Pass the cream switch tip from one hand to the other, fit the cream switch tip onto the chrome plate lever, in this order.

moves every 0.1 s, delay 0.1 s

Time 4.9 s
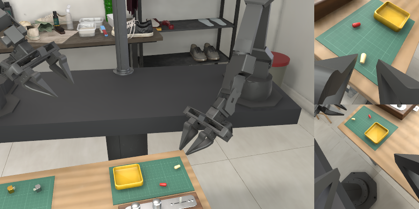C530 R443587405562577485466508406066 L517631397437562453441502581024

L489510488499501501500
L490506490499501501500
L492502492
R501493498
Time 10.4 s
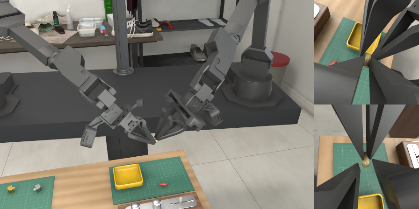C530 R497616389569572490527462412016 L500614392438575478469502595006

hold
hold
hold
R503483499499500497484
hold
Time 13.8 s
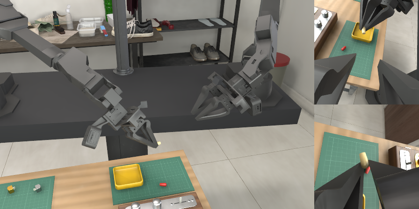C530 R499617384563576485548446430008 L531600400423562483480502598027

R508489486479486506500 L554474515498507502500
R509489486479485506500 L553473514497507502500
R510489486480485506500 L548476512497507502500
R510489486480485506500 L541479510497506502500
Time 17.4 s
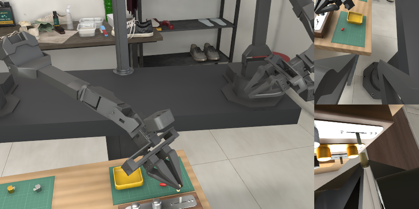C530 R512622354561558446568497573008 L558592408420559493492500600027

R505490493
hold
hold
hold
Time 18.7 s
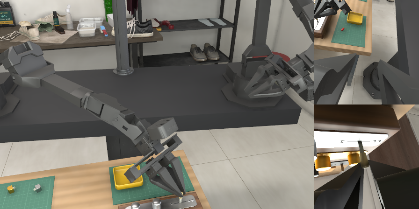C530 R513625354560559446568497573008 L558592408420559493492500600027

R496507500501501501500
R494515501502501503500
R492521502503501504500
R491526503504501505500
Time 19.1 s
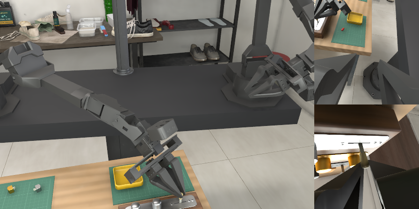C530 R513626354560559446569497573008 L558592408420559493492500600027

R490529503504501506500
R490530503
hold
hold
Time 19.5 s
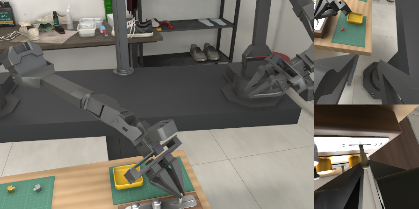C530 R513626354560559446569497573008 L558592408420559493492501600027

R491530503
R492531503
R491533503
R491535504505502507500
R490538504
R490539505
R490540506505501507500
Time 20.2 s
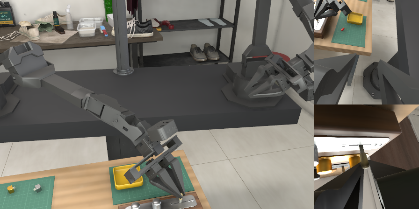C530 R513626354559560445569497572008 L558592408420559493492501600027

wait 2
R490543506506501508500
R489545506
R489548506
R488549506506501509500
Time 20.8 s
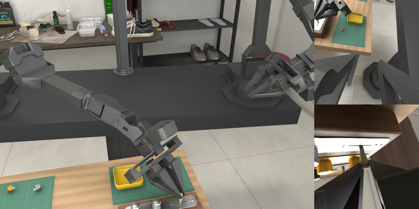C530 R513626354559560446569497572008 L558592408420559493492501600027

hold
R488545506506501508500
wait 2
R493521503503501504500
R497500500501500501500
R501479497498500498500
R504462494496500495500
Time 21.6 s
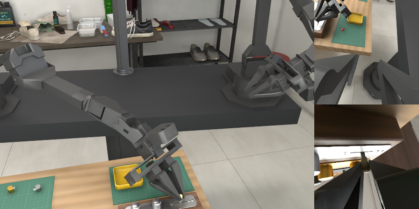C530 R513628354558561446569497572008 L558591408420559493492501600027

R504458494496500494500
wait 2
R504465494496500495511
R503470496497500496500
R501465500
R497455505497500496511
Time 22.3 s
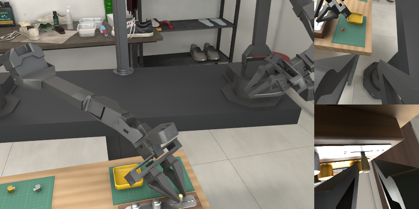C530 R512628354558561446569498572019 L558591408420559493492501600027

R490437512
R485419518496499494512
R483415521
R482422520497499495511
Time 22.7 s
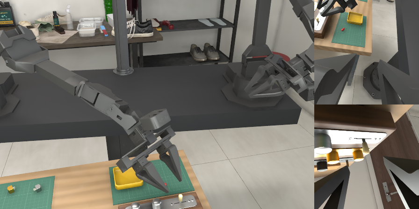C530 R506614359558560446569497572052 L558591408420559493492501600027

R484437517
R488449513
R493460508
R497467505
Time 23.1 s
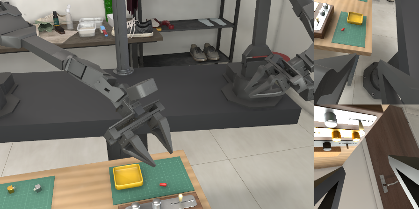C530 R502606363558560446569498572053 L558591408420559493492501600027

hold
hold
hold
hold
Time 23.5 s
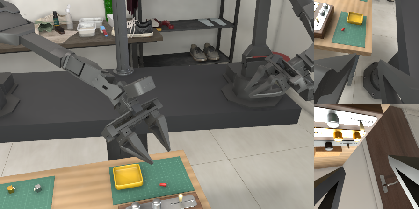C530 R501607363558561446569498572053 L558591408420559493492501600027

hold
hold
hold
hold
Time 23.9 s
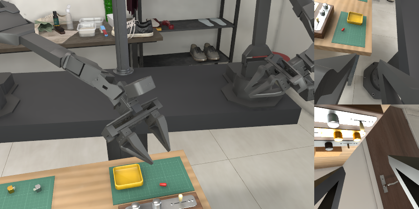C530 R501607363558561446569498572053 L558591408420559493492501600027

hold
hold
hold
hold
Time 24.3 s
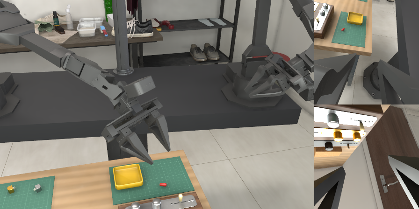C530 R501607363558561446569498572053 L558591408420559493492501600027

done
